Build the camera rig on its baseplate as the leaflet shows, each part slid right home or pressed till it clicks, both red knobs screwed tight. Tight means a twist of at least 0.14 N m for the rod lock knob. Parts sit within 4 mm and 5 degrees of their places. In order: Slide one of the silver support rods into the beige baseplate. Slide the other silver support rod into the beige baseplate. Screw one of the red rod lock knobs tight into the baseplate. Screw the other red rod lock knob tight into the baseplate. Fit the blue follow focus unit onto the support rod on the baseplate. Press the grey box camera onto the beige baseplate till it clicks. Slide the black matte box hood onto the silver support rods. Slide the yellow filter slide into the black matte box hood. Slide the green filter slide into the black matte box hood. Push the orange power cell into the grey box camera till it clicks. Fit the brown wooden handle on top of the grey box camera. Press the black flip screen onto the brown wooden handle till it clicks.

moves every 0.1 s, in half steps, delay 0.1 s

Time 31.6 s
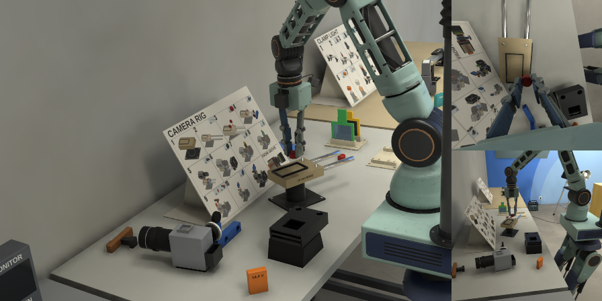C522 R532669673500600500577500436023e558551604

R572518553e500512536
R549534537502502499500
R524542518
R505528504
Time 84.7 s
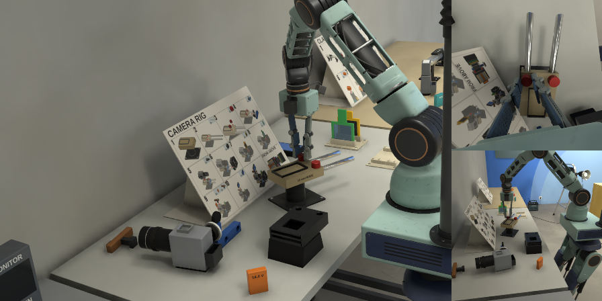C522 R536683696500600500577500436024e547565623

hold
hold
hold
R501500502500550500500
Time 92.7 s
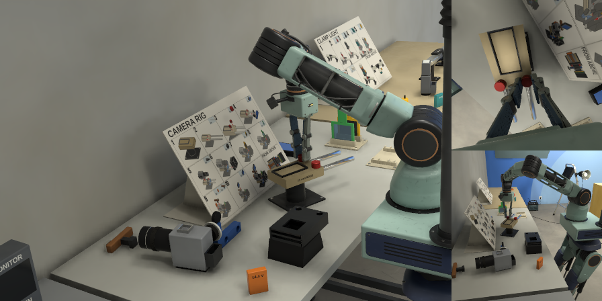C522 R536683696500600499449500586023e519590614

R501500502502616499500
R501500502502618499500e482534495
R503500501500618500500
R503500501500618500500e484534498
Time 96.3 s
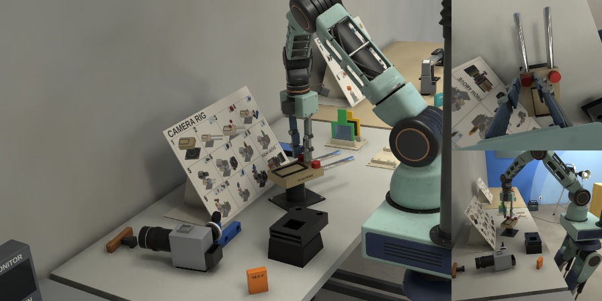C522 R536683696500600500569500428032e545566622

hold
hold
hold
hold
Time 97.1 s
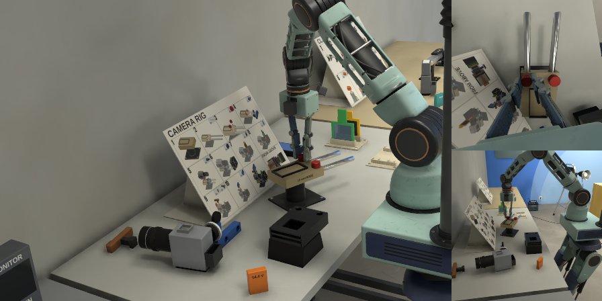C522 R537683696500600500566500425024e544567622

R500500500500616500500e462522487
R500500500500618500500
R500500500500616500500e462526487
R500500500500618500500
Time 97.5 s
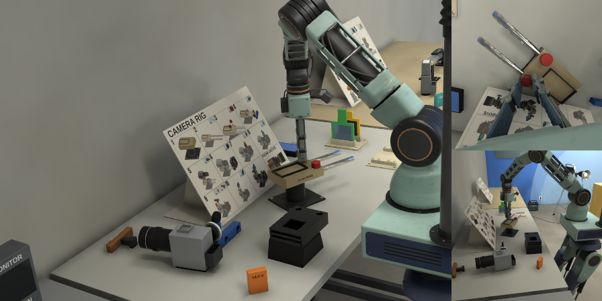C522 R536683696500600500485500401024e537571619

R500500500501616497500e460530483
R500500500500616500500
R500500500502618499500e465532487
R500500500500616500500
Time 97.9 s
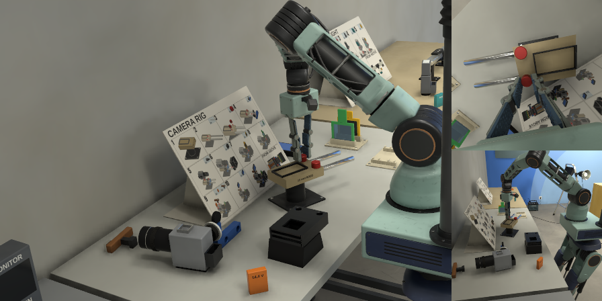C522 R536683696499600500414499449024e529577617

R500500500500616500500e467536491
R500500500500618500500
R500500500499618498500
R500500500500616500500e474536493
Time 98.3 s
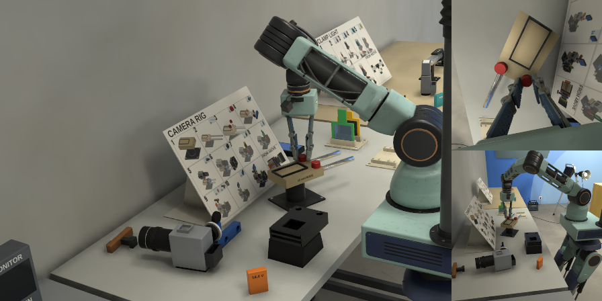C522 R536683696500600500406500535024e522584615

R500500500500618500500
R500500500500616500500e478536496
R500500500500618500500
R500500500500618500500e482536498
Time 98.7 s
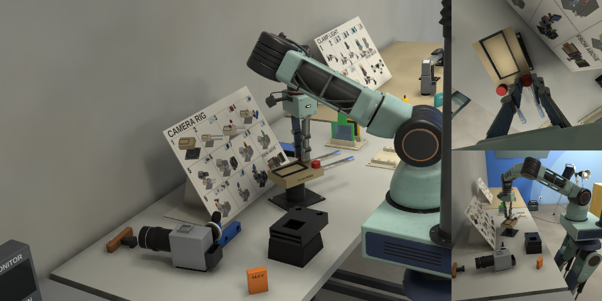C522 R536683696500600500467500594024e517592613

R500500500500618500500
R500500500500618500500e486532500
R500502500502612499500
R500502500502570499500
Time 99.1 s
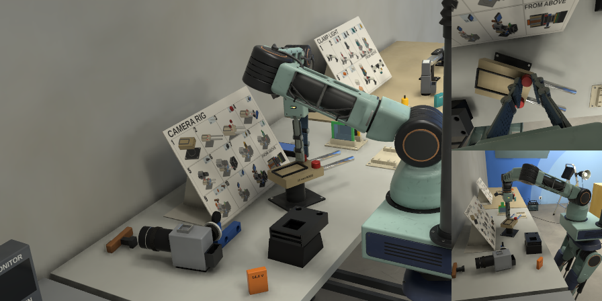C522 R536683696500600499552501586024e514599613

R500502500500526500500
R500500500
hold
R500500500500508500500
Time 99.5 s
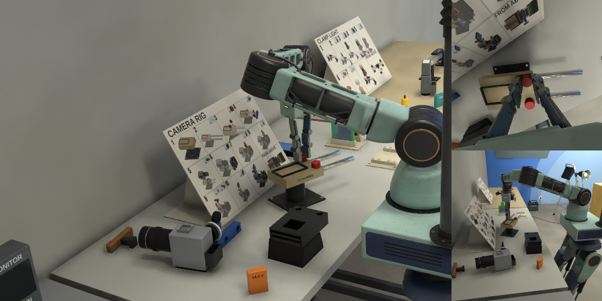C522 R536684696500600500575500566023e513601613

R500500500500550500500e494518502
R500500500500586500500
R500500500500568500500
hold
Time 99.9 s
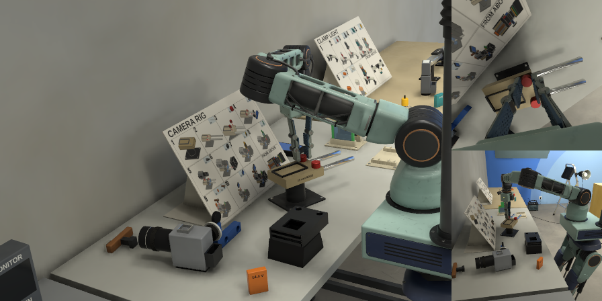C522 R536683696500600500592500538024e512603613

hold
hold
R501502502500502500510
hold
hold
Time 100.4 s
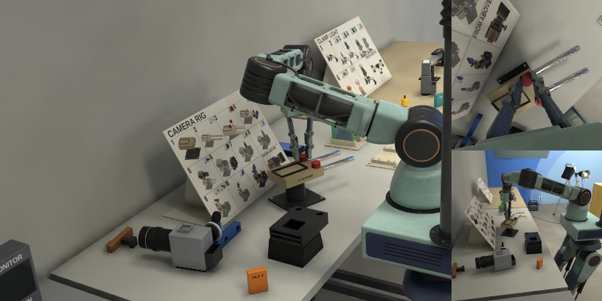C522 R536683696500600499596500527024e512603613

hold
hold
hold
hold
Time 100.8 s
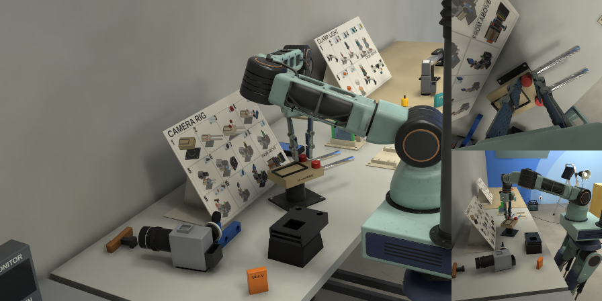C522 R536684696500600499596500527029e512603613

hold
R497500499500474500500e499500498
R497500499500428500500
R501500497500396500500e507480500
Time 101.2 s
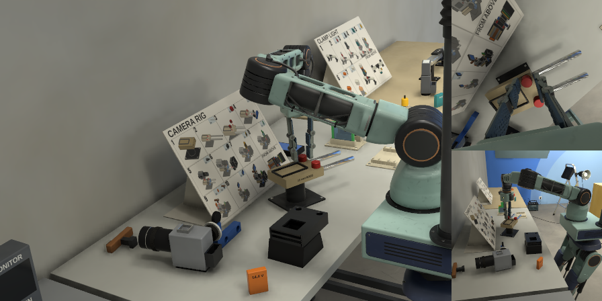C522 R536684696500600500591500540034e512604613

R506502494499384498500
R514504488499384496500
R507504496499384498500e513472501
R502504499499412498466e509482503
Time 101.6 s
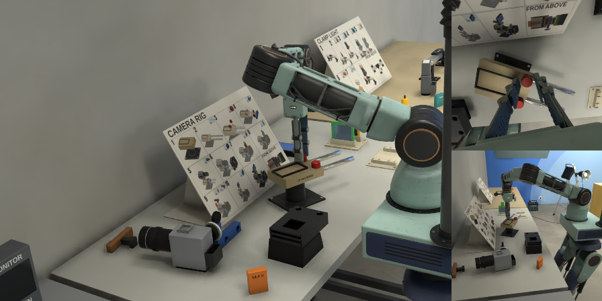C522 R536683696499600500530500596034e514597613

R503504501499456498500
hold
hold
hold
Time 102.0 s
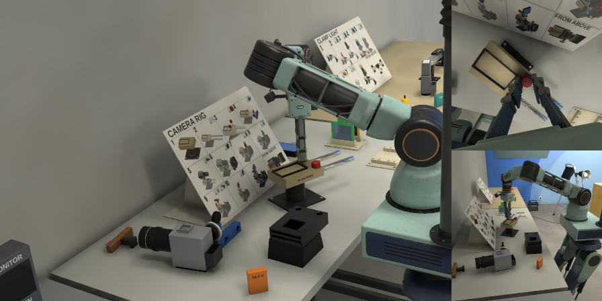C522 R536683696500600499500501600023e516595613

hold
hold
hold
R503502501500550500500
R503502501500592500500e488524496
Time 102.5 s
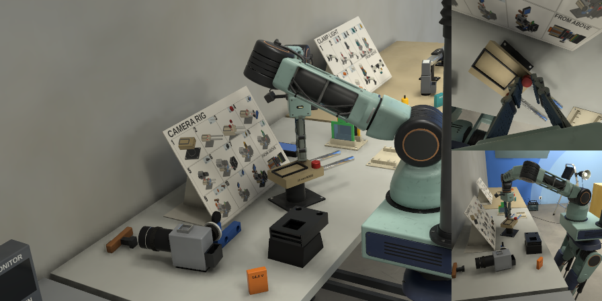C522 R536683696500600500500500600023e516595613

R500502500500570500500
R500502500502528499500
hold
hold
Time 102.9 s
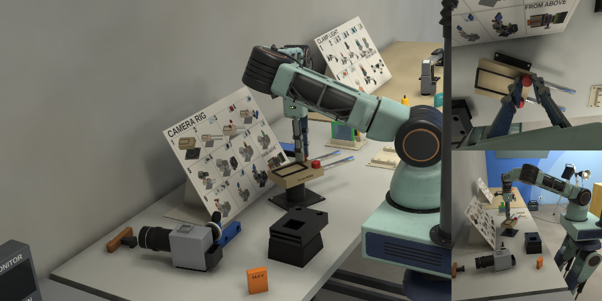C522 R536683696500600500541500591024e514598613

R500502500500504500513
hold
hold
hold
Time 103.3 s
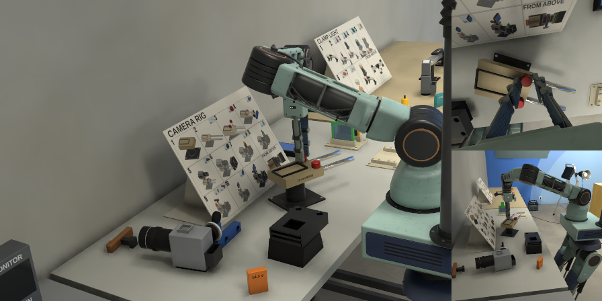C522 R536683696500600500543500590035e514598613

hold
hold
R500474500
R496446498500498500500
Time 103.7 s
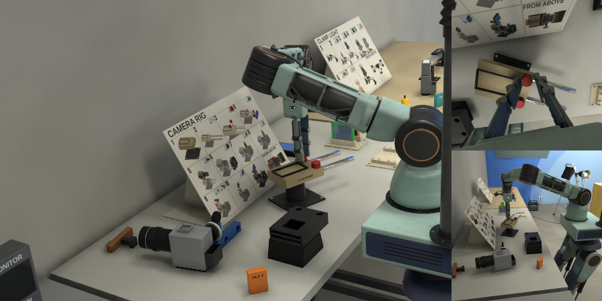C522 R536683696500600500543500590036e514598613

R481428479503488498500e500470461
R464432457505476497497e492470431
R445454436506466494500e486476408
R434482424507462493500e485486395
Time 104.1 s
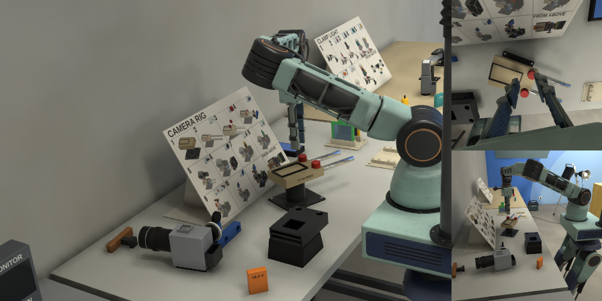C522 R532670691501600502535498594037e514591604

R429498420506458491500e489494390
R430502417508456490500e494500391
R431502419507454488500e501504393
R430502417506452487500e507506399
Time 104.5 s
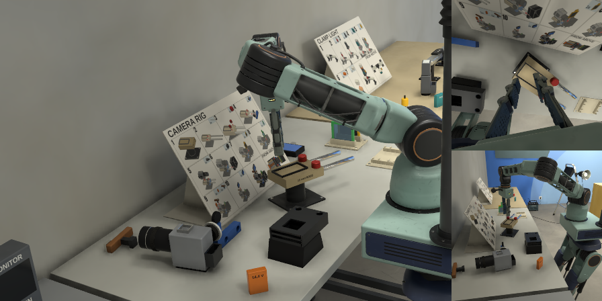C522 R517668674505599510504490599034e512590580

R430502417506452487500e512510403
R431502419506452487500e515512411
R431502419504452485500e518514418
R430502417503452483500e519514425
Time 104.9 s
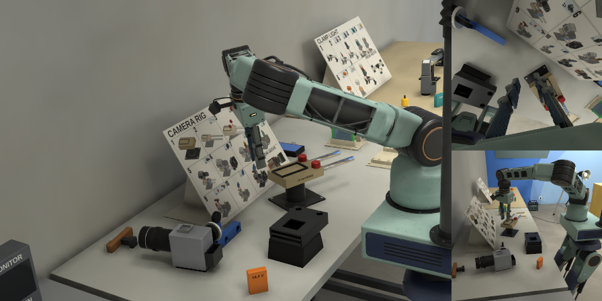C522 R502668655510598518467487593034e514592558

R430502417503452483500e520516433
R430502417503454483500e520516443
R430502417502458484500e517518450
R431506419502462484500e512520461
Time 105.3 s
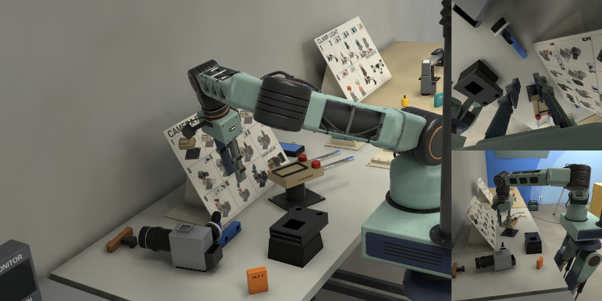C522 R489668639515596525438489578034e518595543

R434520426502466484500e505526472
R443538437500470486500e498532479
R469552468499478491500e493530490
R496554501498488497500
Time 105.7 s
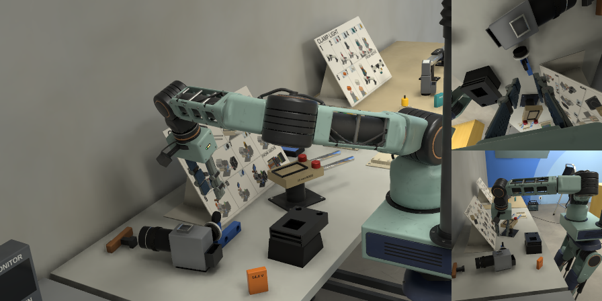C522 R474671622519593531418497557034e520602535

R505534511
hold
hold
R500500500
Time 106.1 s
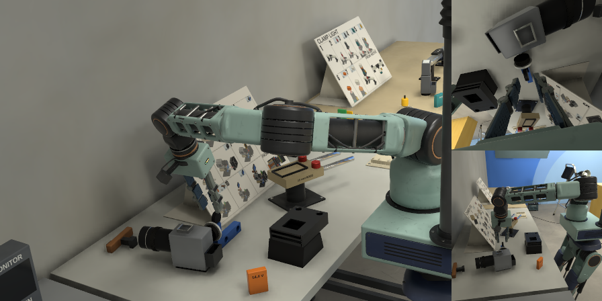C522 R473680621519593532413501550034e519605535

R501504502
R506520506
R509536511502500499500
R510544515
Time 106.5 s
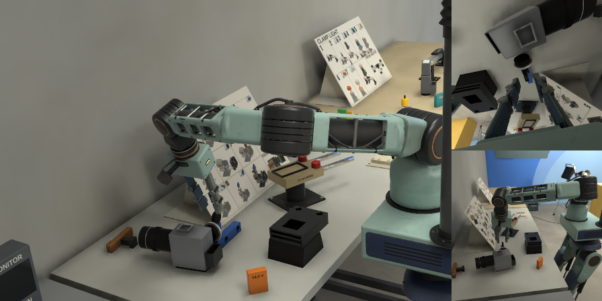C522 R473682621519593532413501550034e519605535

R510542515
R507524510
R502508503
hold
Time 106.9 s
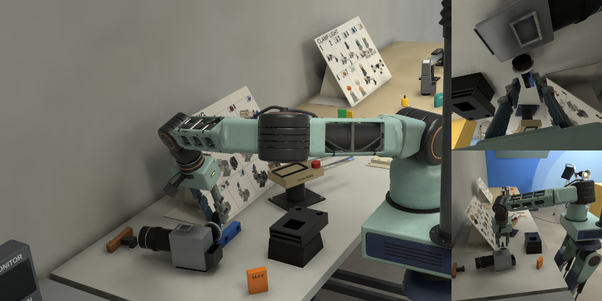C522 R475690624520592533413501550034e517608536

R500500500500500500466
hold
hold
hold
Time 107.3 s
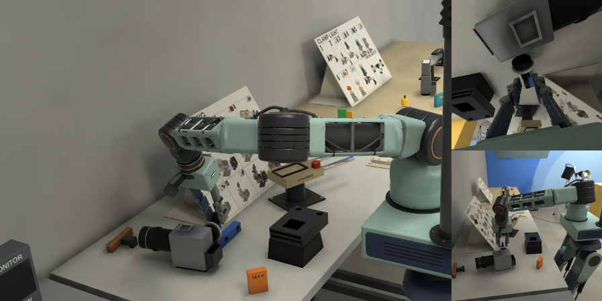C522 R475690624520592533413501550023e517608536

hold
hold
hold
hold
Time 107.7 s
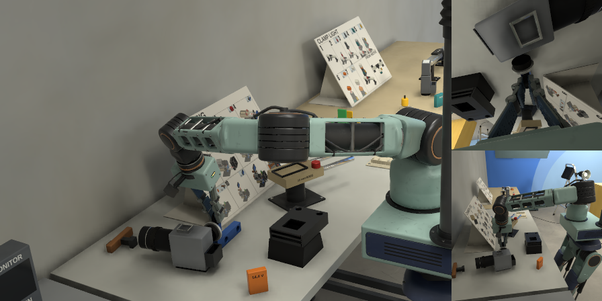C522 R475690624520592533413501550009e517608536

hold
hold
R500474500e503492498
R502446503e507478500
R517428525498496501500e508460512
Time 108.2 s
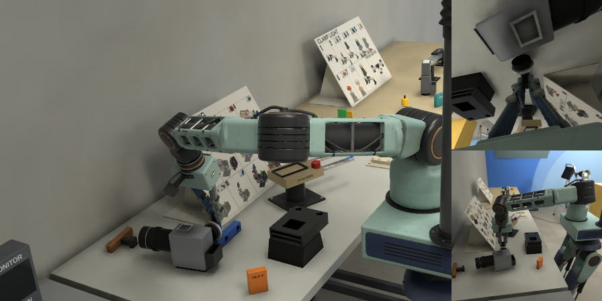C522 R475688624520592533413501550009e517608536

R533424550498492501500
R545428566498488501500
R551436572497482499500
R552442574497478499500e510444537
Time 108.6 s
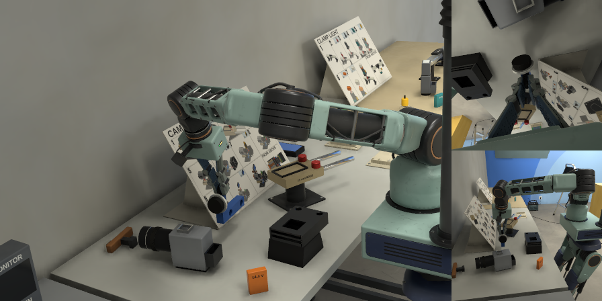C522 R481673633517593532411500545009e519597540

R552446574497476499500e513446537
R557450575498472501500e518440541
R565458575498470501500e524436547
R574468568500470500500
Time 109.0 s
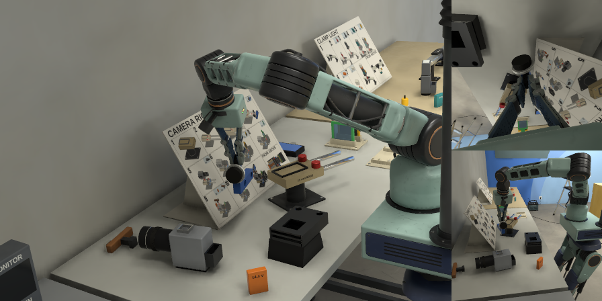C522 R493661650510594532404501527009e523583549

R581476564500470500500
R588478556500468500500
R589476551500468500500
R593474549500468500500e564434549
